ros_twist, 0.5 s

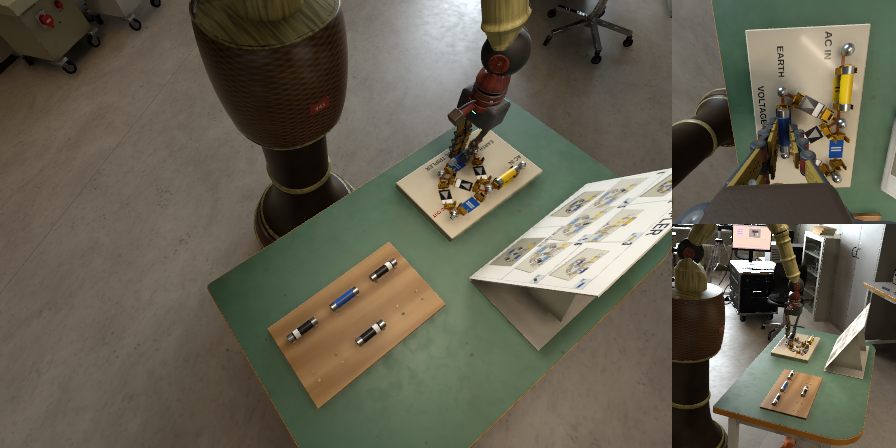R 525 202 927, -1 0 -100, 100 -2 -1, 16. Base. Camera 811 -371 1629, -40 26 -88, 60 80 -4

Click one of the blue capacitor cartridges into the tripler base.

twist: {linear: {x: 0.000, y: 0.000, z: -0.027}, angular: {x: 0.00, y: 0.00, z: 0.00}}
gripper: {position: 0.000}
cmd_vel: {linear: {x: 0.000, y: 0.000}, angular: {z: 0.000}}
